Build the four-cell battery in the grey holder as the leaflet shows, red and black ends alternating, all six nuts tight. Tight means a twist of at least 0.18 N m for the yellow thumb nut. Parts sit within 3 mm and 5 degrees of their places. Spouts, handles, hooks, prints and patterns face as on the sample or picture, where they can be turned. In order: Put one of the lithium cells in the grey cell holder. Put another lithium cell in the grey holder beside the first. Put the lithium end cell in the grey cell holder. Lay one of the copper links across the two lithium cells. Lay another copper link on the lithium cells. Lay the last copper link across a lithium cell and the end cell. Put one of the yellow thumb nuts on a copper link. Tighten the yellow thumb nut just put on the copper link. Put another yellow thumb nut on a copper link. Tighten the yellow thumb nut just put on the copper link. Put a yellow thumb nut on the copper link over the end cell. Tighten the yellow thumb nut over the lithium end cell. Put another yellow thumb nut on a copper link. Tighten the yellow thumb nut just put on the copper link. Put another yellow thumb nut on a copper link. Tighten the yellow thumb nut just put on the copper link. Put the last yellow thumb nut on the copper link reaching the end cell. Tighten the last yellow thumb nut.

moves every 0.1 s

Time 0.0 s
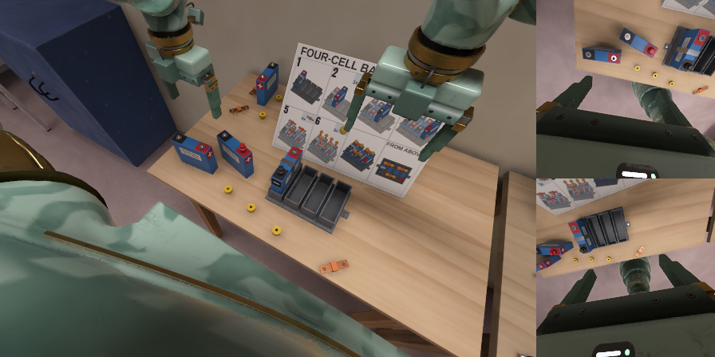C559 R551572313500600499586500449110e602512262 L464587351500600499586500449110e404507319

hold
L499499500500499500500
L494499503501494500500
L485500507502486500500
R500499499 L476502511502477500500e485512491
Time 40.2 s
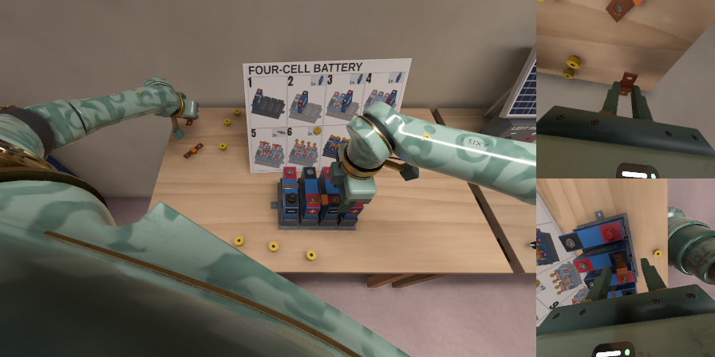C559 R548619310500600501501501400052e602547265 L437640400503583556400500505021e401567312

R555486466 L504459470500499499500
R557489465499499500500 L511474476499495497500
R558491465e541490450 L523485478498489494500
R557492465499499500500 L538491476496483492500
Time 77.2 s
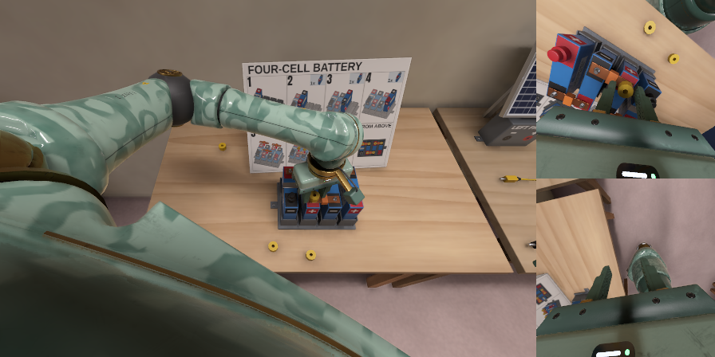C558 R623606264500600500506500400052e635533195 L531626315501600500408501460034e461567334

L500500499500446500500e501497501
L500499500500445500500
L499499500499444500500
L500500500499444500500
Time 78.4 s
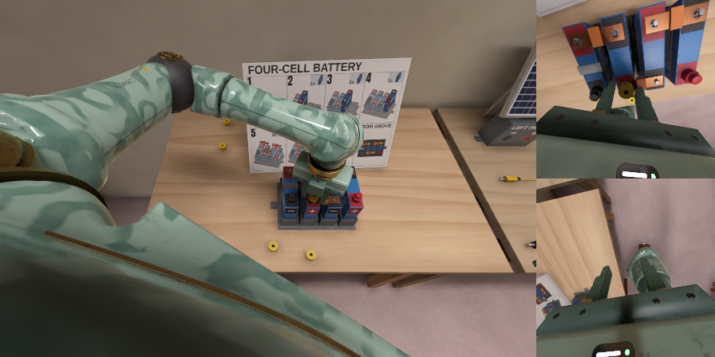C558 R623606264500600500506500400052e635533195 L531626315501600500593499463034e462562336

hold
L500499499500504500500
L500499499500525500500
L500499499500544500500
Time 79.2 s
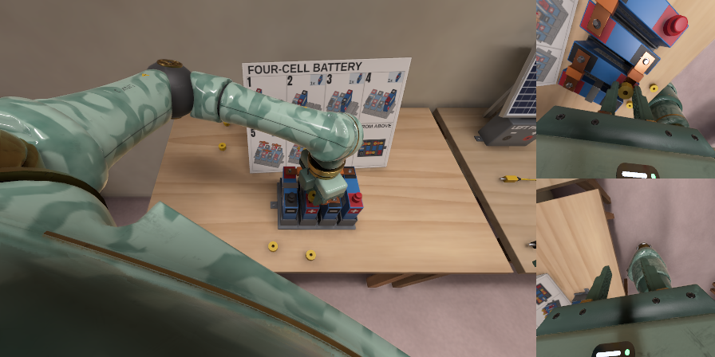C559 R623606264500600500506500400052e634533195 L531626315502600500528499404024e461564335

L499499500501557501500
L499499500501556501500
L499499500501557500500
L499499500501555500500e499506497
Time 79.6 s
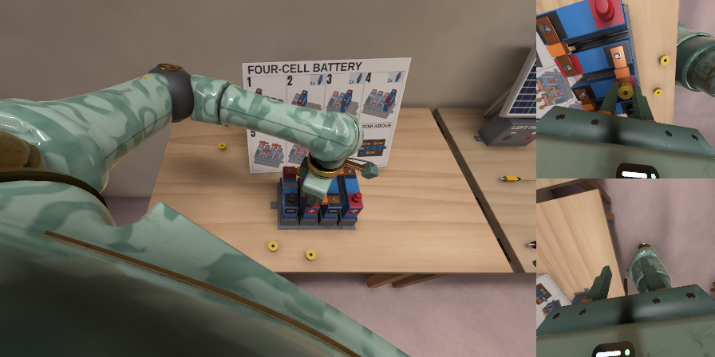C558 R623606264500600500506500400052e634533195 L531626315501600499448500415024e461566335

L499499501501542500500
L499500500500483500500
hold
hold
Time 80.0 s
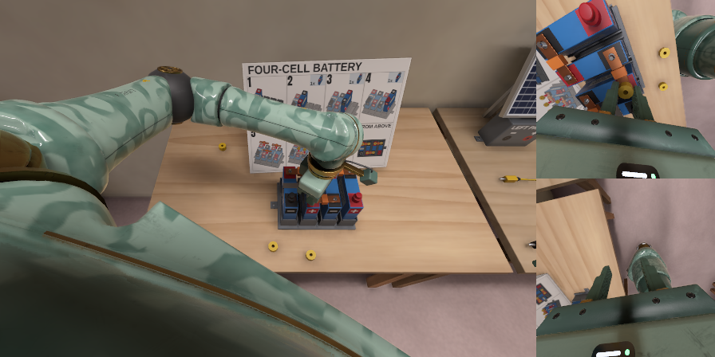C559 R623606264500600500506500400052e634533195 L532626315501600500443500418024e461566334

hold
hold
L499500499500498500510
hold
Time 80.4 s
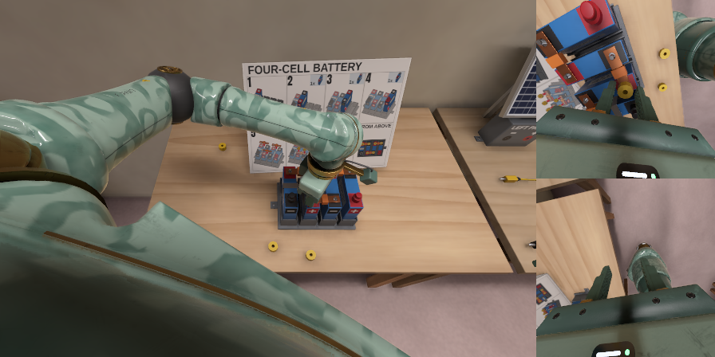C558 R623606264500600500506500400052e635533195 L531626315501600500444500417034e461567334

hold
L500499500
L500494500
L499484498500498500500
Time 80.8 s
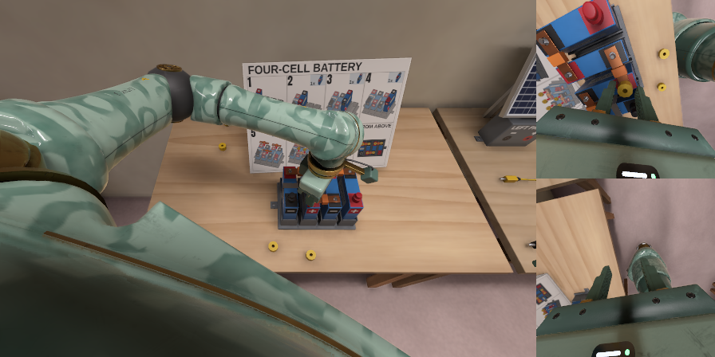C559 R623606264500600500506500400052e635533195 L531624315501600500445500417034e461566335

L497478494500490500500
L493479487499477500500
L488484479499464501500
L484492474499454501500
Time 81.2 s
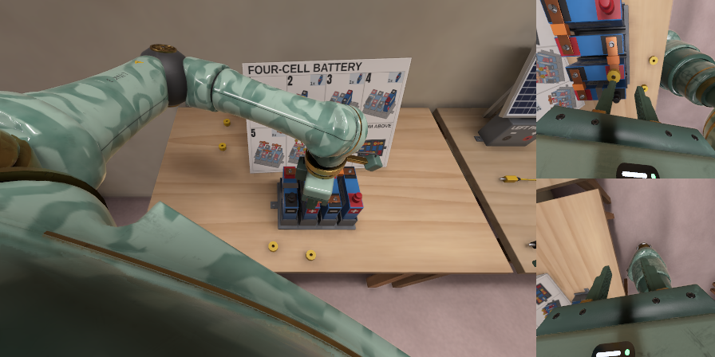C559 R623606264500600500506500400052e635533195 L528616308501600500482500402034e461559337

L483499473500449501518
L482506474500447501500
L481514477499446500500e495505499
L480523482499446500500e491514496
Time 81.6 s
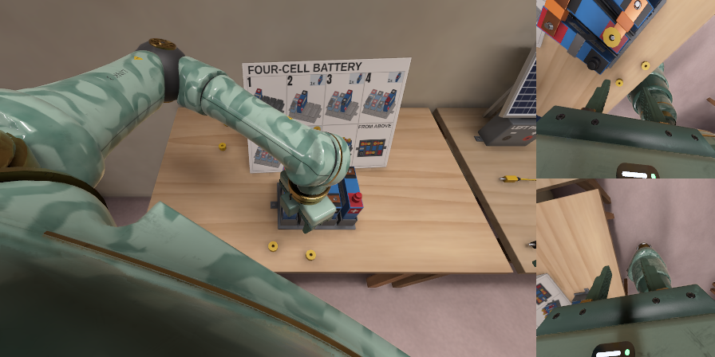C558 R623606264500600500506500400052e634533195 L520620298501600500557499418052e460557338

L479530486500447501500e488519495
L479536489500448501500
L480540490500451500500
L482543492500456500500
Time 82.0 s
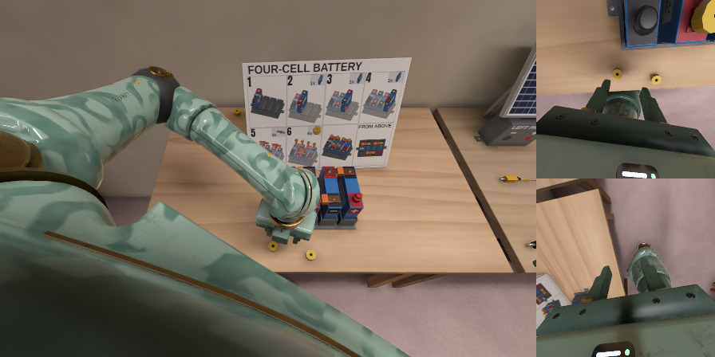C558 R623606264500600500506500400052e635533195 L511637293500600500598500479052e454567335

L485540494500467500500
L492532496500482500500
L497520498500493500500
L499508500
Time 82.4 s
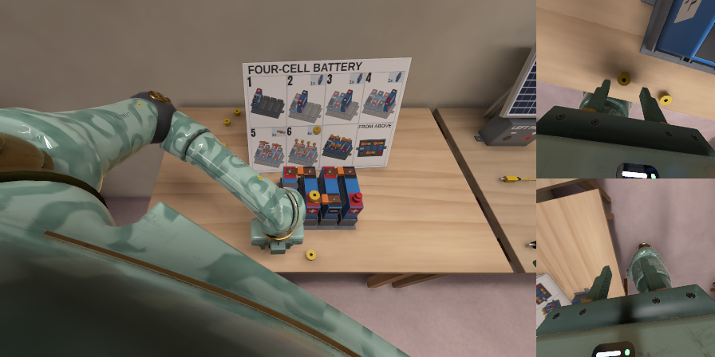C558 R623606264500600500506500400052e635533195 L508649292499600500600501504052e450575330

hold
L500500500
hold
L499504501501501500500
L497512504501503499500
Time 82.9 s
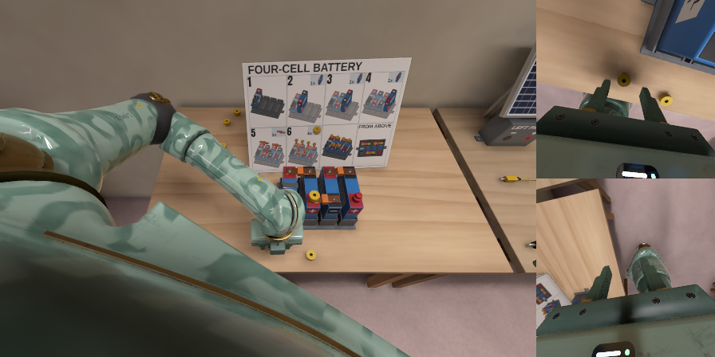C558 R623606264500600500506500400052e635533195 L508650292500600500600500503052e449576330

L496517505
L497518503
L499514501500501500500
L500507500
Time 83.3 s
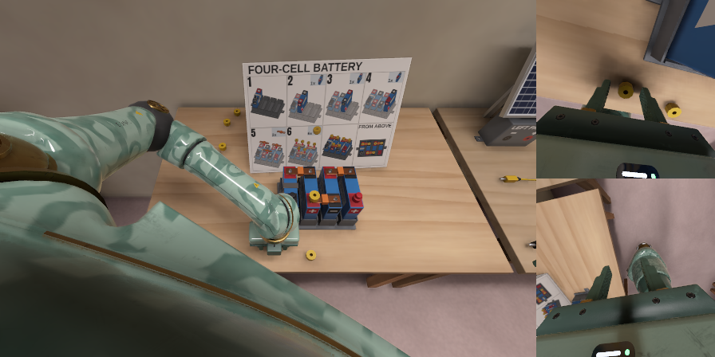C559 R623606264500600500506500400052e635533195 L507657294500600500600500501052e448579328

hold
hold
L499499500500500500460
L499499500500500500460
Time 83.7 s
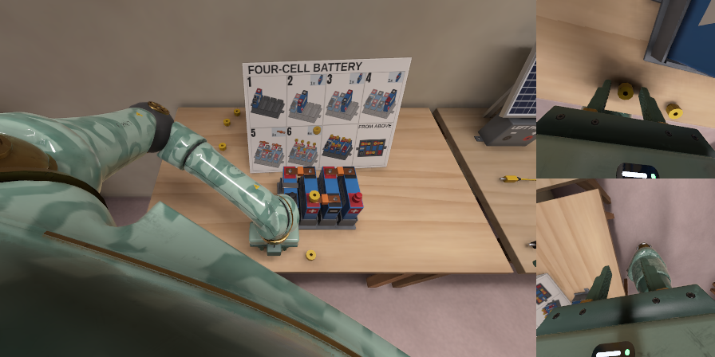C558 R623606264500600500506500400052e635533195 L507657293500600500600500500034e448579327

L500500500500500500466
hold
hold
hold
L501489499
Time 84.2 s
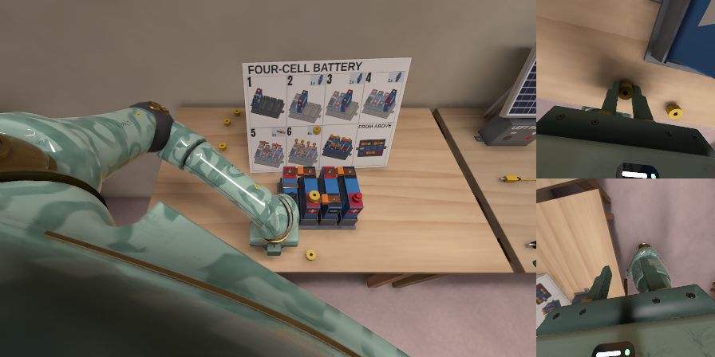C558 R623606264500600500506500400052e635533195 L507657293500600500600500500023e448579327

L504475498500501500500
L513462499500503500500
L523453501
L532449507500499500500
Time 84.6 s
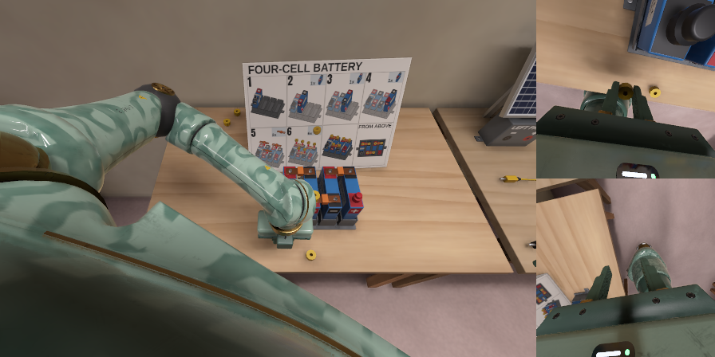C558 R623606264500600500506500400052e635533195 L514639294501600500600499498023e453573332

L538449513500495500500
L541452518499492500500
L543456522499491500500
L542464528500490500500
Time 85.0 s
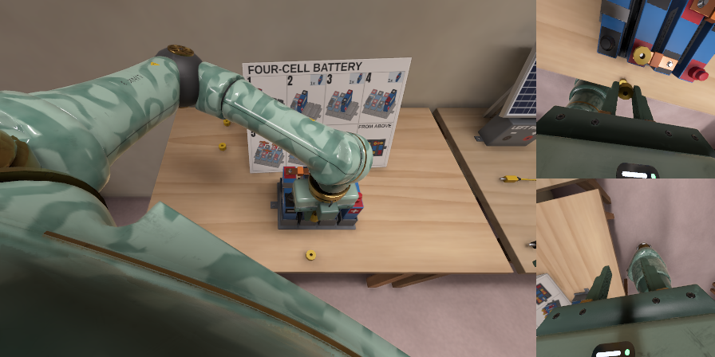C558 R623606264500600500506500400052e635533195 L532620302500600500600500509023e467559337

L539474532500490499500
L532490530500491499500
L523504525500494499500
L513513515501497499500
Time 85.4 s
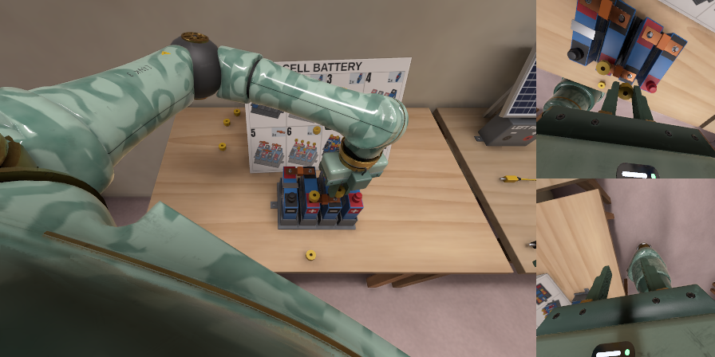C559 R623606264500600500506500400052e634533195 L544617314500600499598500521023e475554336

L505516506
L500511501
L499504500500500500500
hold
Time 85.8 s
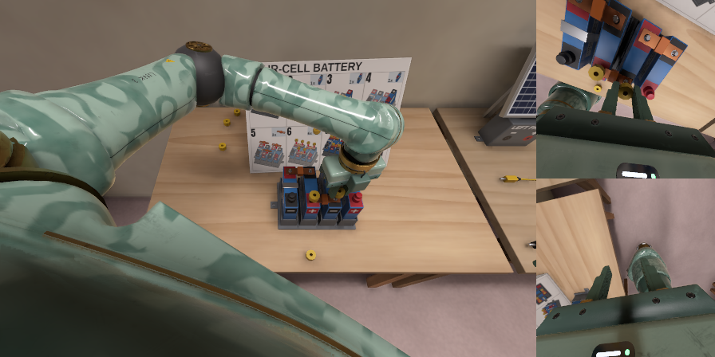C558 R623606264500600500506500400052e635533195 L545621315501600500598499521023e476557335

hold
hold
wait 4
L499503500500503500500
L499507501501507500500
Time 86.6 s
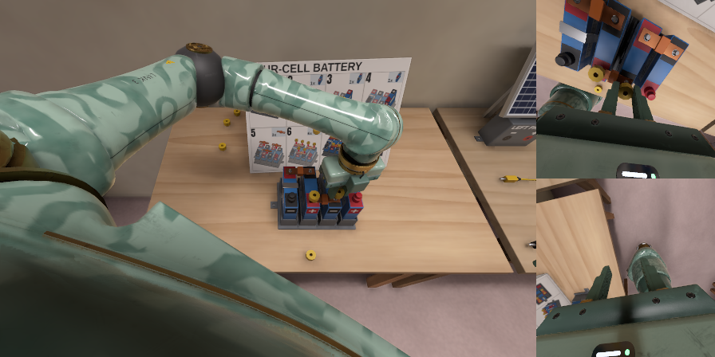C558 R623606264500600500506500400052e635533195 L545622315501600500598499518023e475557335

L499508501501507500500
L499508500500505500500
L499507500500503500500
L499506500500505500500
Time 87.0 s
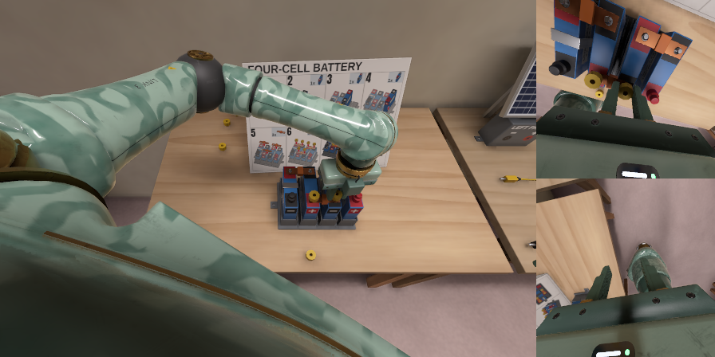C558 R623606264500600500506500400052e635533195 L545625315500600500599500511023e475560334

L499504500500523501500
L500502500500544500500e499509497
L499502500500554500500
L499502500500556501500
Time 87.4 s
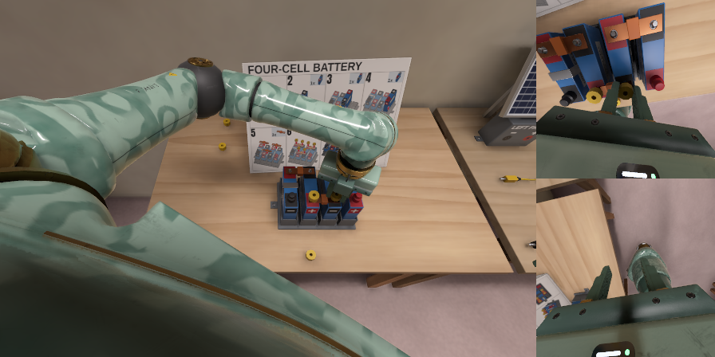C558 R623606264500600500506500400052e635533195 L545625315501600500586500450023e475562333

L499502500500557501500
L498502500500557501500
L498502500500556501500e498509496
L498502500500556501500
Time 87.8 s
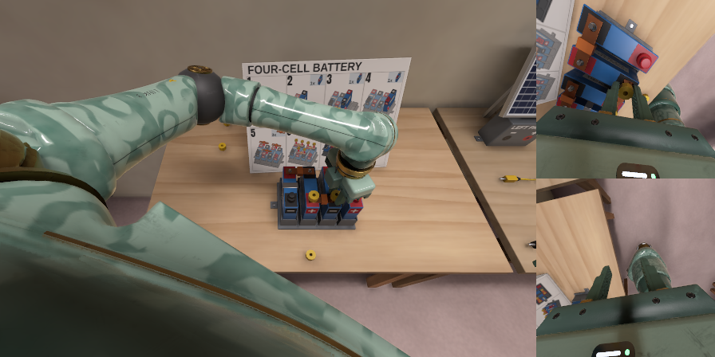C558 R623606264500600500506500400052e634533195 L545626315501600500521500402023e474565332

L498502500501557501500
L498502500501557501500
L498502501501557501500
L498502501501557501500
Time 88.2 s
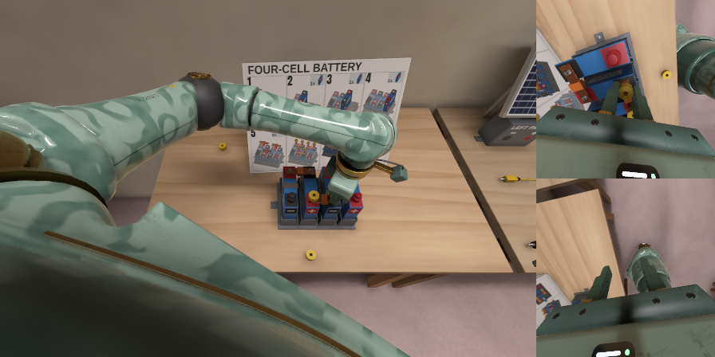C558 R623606264500600500506500400052e634533195 L545626315501600500440500420023e474567331

L498502501501556501500e499508496
L498502501501556501500
L498502501501556501500
L498502502501557501500
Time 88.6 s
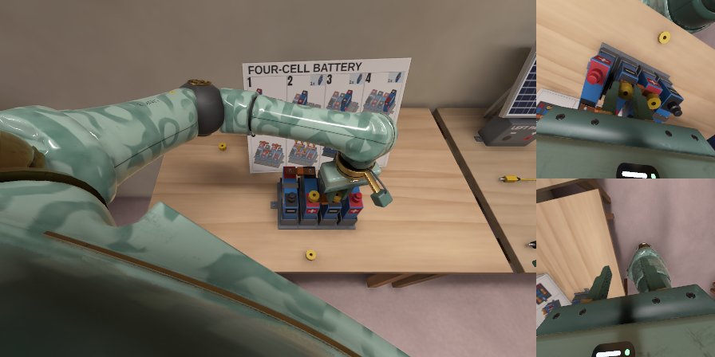C558 R623606264500600500506500400052e635533195 L545626315501600499401501490023e474570330

L498502502501557501500
L499502502501557500500e499508496
L499502501501556500500
L499502501501556500500
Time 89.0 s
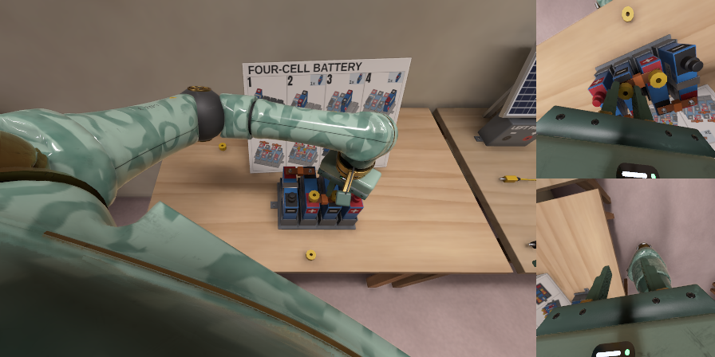C558 R623606264500600500506500400052e635533195 L545626315500600499426501567023e474572329

L499502501501557500500
L499502501501557500500
L499502501501556500500e499508495
L500501500501556500500
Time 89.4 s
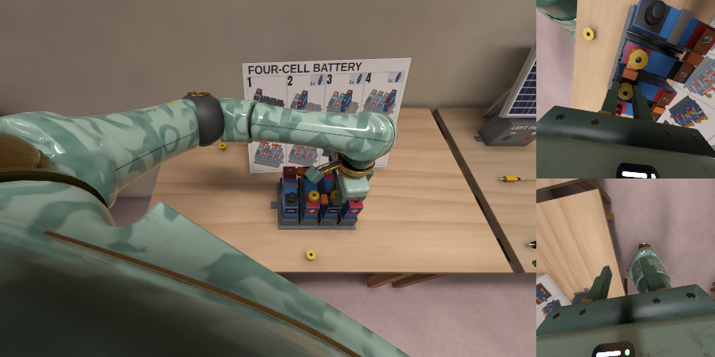C558 R623606264500600500506500400052e635533195 L545626315500600500500500600023e473574328

L500501500501557500500
L500501500500553500500
L500501500500534500500
hold
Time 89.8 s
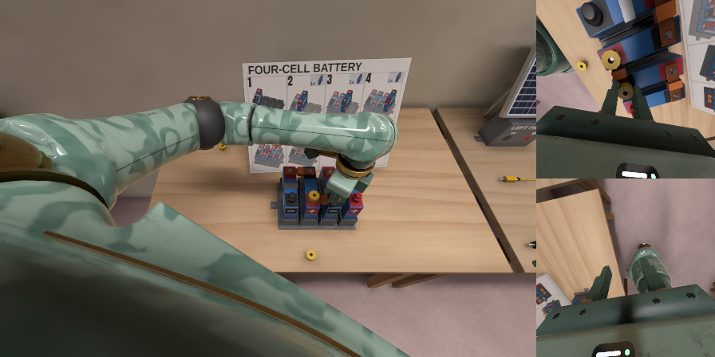C558 R623606264500600500506500400052e635533195 L545626316500600500558500582023e474575327

hold
hold
L500500500
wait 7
L500500500500499500511
L499501499500495500500
L499501499501476499500
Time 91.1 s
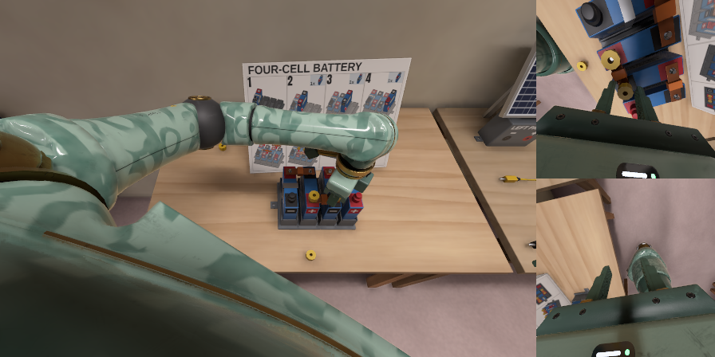C558 R623606264500600500506500400052e635533195 L545626316500600500555500583034e473575327

L500500500501456499500
L500500500500446500500
L500500500500445500500
L500499500500445499500
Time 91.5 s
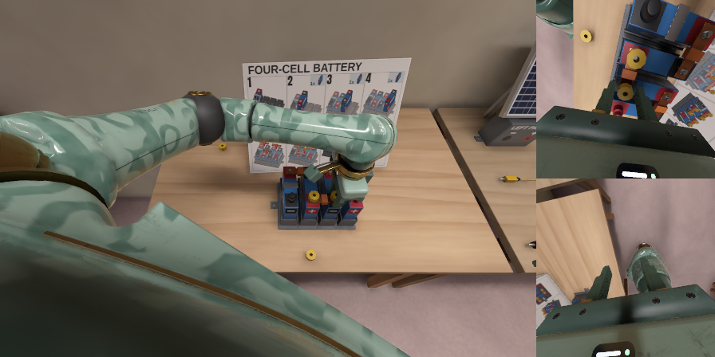C558 R623606264500600500506500400052e635533195 L545626316500600501485499599034e474573328

L500499499500445499500
L499500499500445500500e500498501
L500500500500445500500
L500499500500445500500
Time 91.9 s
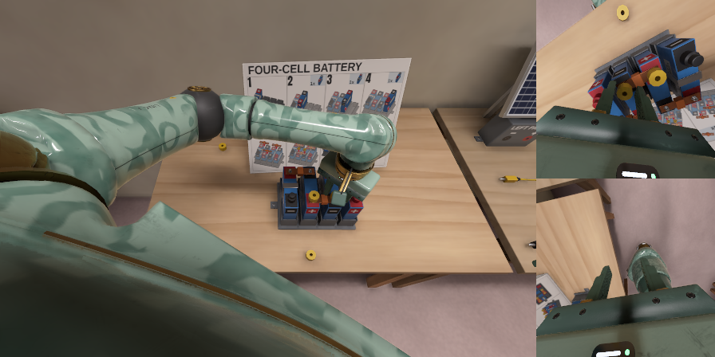C558 R623606264500600500506500400052e635533195 L545626315500600500418500557034e474572329

L500499500500445500500
L499500500500444500500
L500500500501445499500
L500499500501445499500
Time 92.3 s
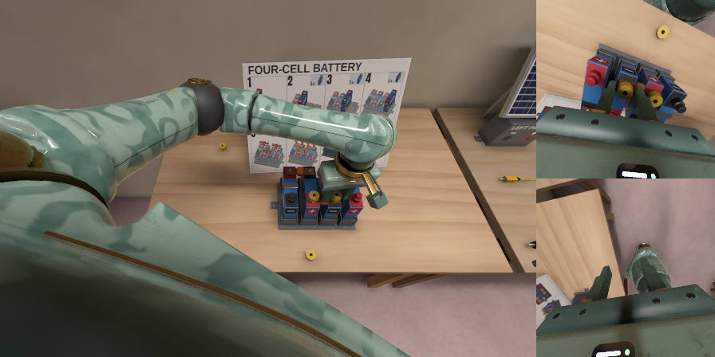C559 R623606264500600500506500400052e635533195 L545626315500600501402500478034e474569330

L500499500500444500500e500497501
L500499500499444500500
L500500500500445500500
L499500500500445500500
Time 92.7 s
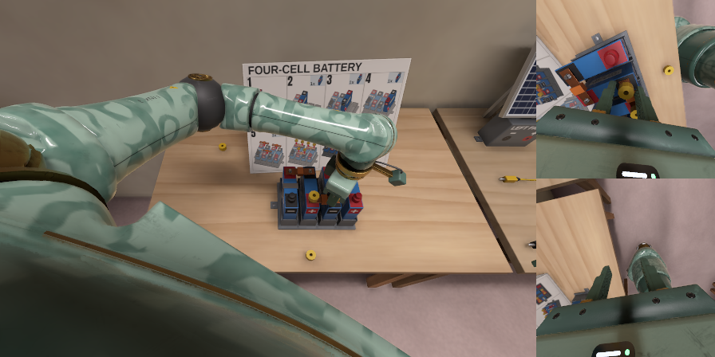C558 R623607264500600500506500400052e635533195 L545626316500600501450501413034e474567331

L499499499500445499500
L500499500500445499500
L500499500500445500500
L500500500500444500500
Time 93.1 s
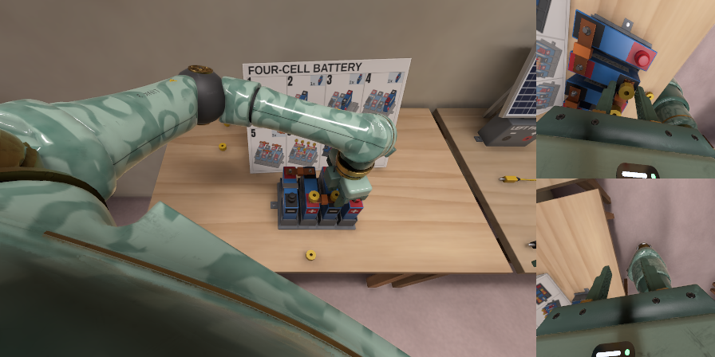C558 R623607264500600500506500400052e635533195 L545626316500600501530501405034e475564332

L500500499500444499500
L500499499500445499500e499497502
L499499500500448500500
L499499500500464500500
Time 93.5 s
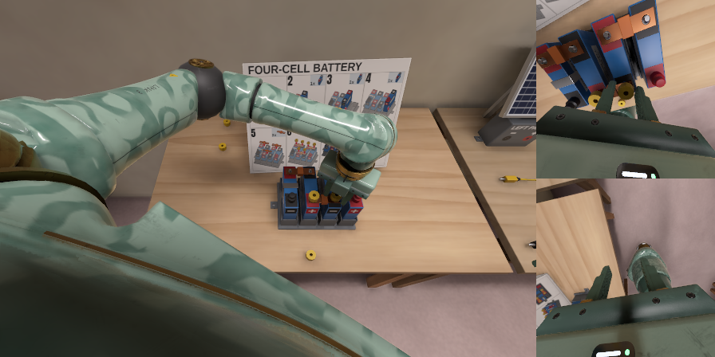C558 R623606264500600500506500400052e635533195 L545626315500600501590500456034e475562333

L500500500500482499466
hold
L499500500500504500500
L499500500500524501500
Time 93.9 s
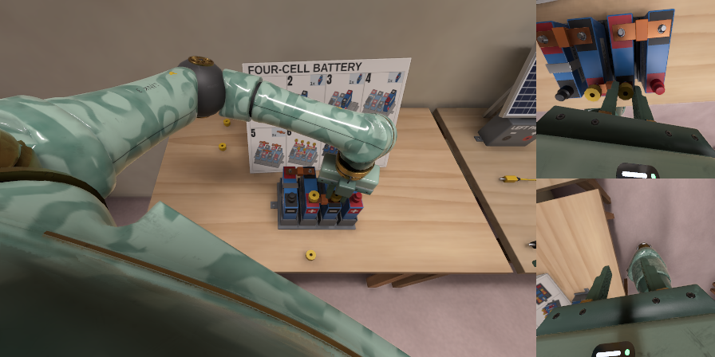C558 R623606264500600500506500400052e635533195 L545626315501600501595500468024e475562333

L499500500500544501500
L499500500500554501500
L499500500500556501500e498508497
L498500500500556501500
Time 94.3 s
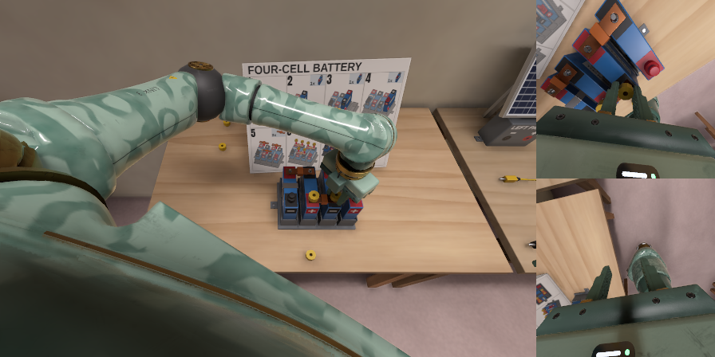C558 R623606264500600500506500400052e634533195 L545626315501600501549500413024e474564333

L498500500500556501500
L498500500501556501500
L498500500501556501500
L498499501501556502500
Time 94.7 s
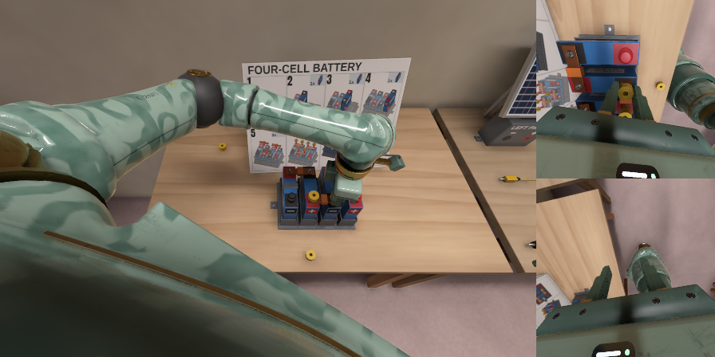C559 R623606264500600500506500400052e634533195 L545626315501600500468500405024e474566332

L498499501501556502500e501506497
L498499501501556501500
L498499501501556501500
L498499501502556501500
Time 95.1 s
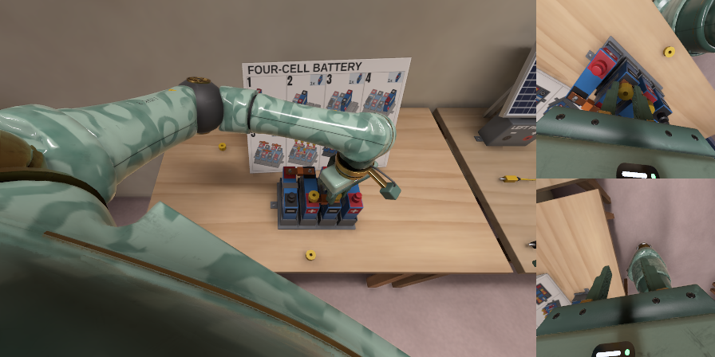C558 R623606264500600500506500400052e634533195 L545626315501600499408501460024e473569331

L498499501502556501500
L499499501502556501500
L499499501502556501500e501506496
L499499501502556500500
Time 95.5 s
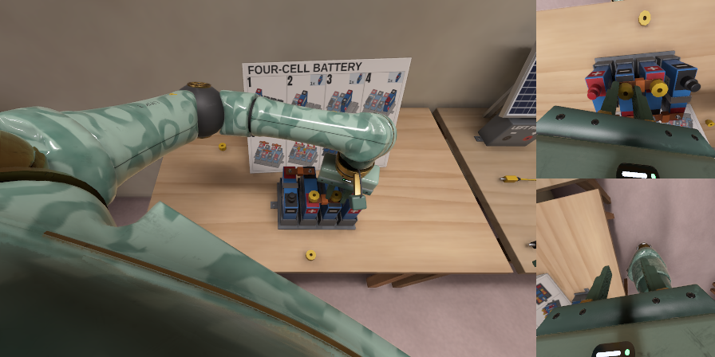C559 R623606264500600500506500400052e634533195 L545626315500600499409501541024e473571329

L499499501502556500500
L499499501501556500500
L500499501501556500500
L500499500501556500500
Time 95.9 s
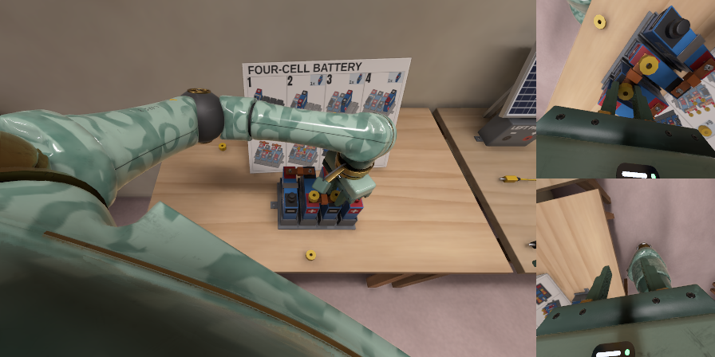C558 R623606264500600500506500400052e635533195 L545626315500600500470500595024e473573328

L500499500501556500500e499507496
L499499500501556500500
L499499500500553500500
L500499499500533500500
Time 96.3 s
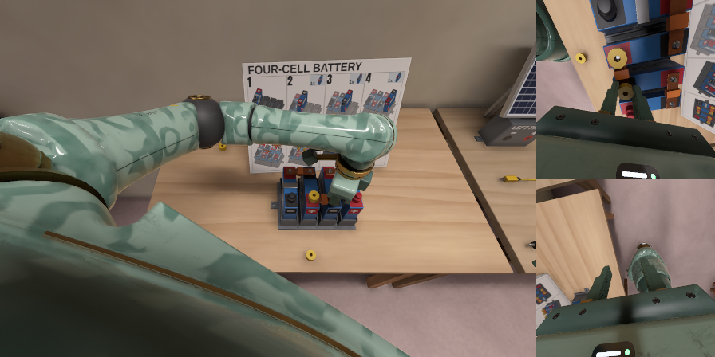C559 R623606264500600500506500400052e634533195 L545626316500600500549500587024e473575327

L500499499500512500500
hold
L499499499
L499499499500500499510
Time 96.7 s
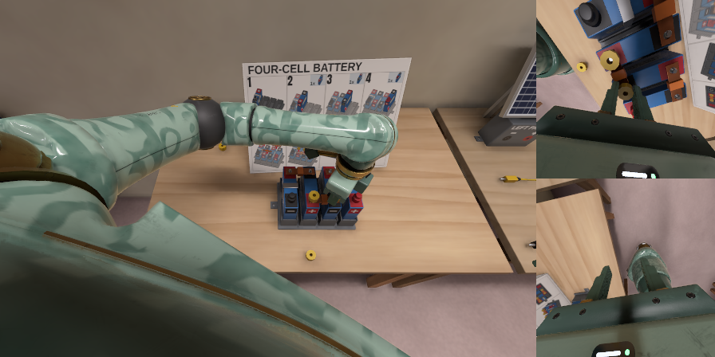C559 R623606264500600500506500400052e634533195 L545626316500600500558500582024e473575327

L499499499500499499500
L500499499500494500500
L500499499500476500500
L500499499501456500500
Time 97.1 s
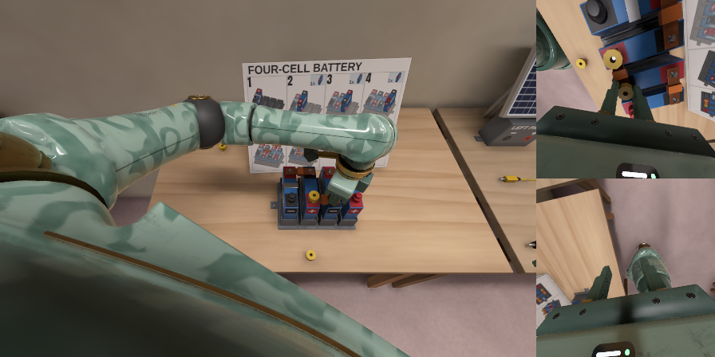C559 R623606264500600500506500400052e635533195 L545626315500600500544500590024e473575327

L499499500501447499500
L500499500500445499500e499498502
L500500500500444499500
L500500500500444500500
